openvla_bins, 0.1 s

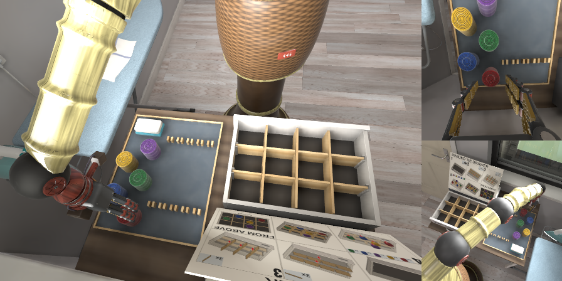R -248 186 630, 11 47 87, 98 10 -18, 70. Camera 728, -11 -47 -87

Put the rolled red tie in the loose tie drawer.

128 129 130 128 128 128 136
